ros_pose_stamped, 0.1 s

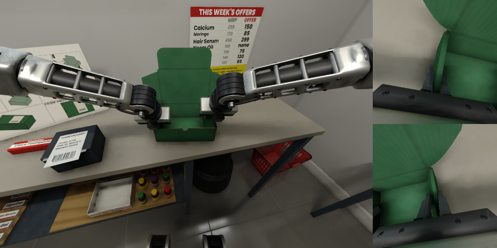R 505 -94 62, 57 3 -82, 2 -100 -2, 17. L 499 112 24, 52 1 -85, 2 -100 0, 9. Base. Head 0 42. Camera 118 1 365, 75 0 -67, 0 -100 0
right_pose: {position: {x: 0.5048, y: -0.0942, z: 0.0624}, orientation: {x: -0.953, y: -0.008, z: -0.301, w: 0.013}}
right_gripper: {position: 0.0168}
left_pose: {position: {x: 0.4991, y: 0.1116, z: 0.0241}, orientation: {x: -0.962, y: -0.010, z: -0.271, w: 0.003}}
left_gripper: {position: 0.0089}
base: {forward: 0.0000, left: 0.0000, turn_left: 0.000}
head: {pan: 0.002, tilt: 0.735}

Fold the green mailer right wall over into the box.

right_pose: {position: {x: 0.5072, y: -0.0959, z: 0.0521}, orientation: {x: -0.959, y: -0.009, z: -0.284, w: 0.001}}
right_gripper: {position: 0.0088}
left_pose: {position: {x: 0.5020, y: 0.1124, z: 0.0090}, orientation: {x: -0.960, y: -0.011, z: -0.281, w: 0.002}}
left_gripper: {position: 0.0000}
